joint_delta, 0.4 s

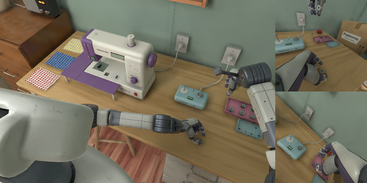R joints 67 48 -55 89 -121 73 -156, 661 -280 965, 0 0 -100, 99 17 0, 28, tips 15 25 125, 23 69 126, 6 69 126, -10 40 66, -21 39 60. L joints 45 3 -76 86 18 -46 91, 486 -243 795, -12 -67 -73, -98 17 0, 21, tips 15 -22 124, 15 -72 125, 6 -44 74, -10 -41 66, -21 -39 59. Torso joints 652. Camera 43 -195 1604, 54 32 -78, 45 -89 -5

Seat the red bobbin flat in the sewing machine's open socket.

R500500500500500500500499t500500500i500500500m500500500r500500500l500500500 L484497497475487526496499t500500500i501500500m500500499r500500499l499500500
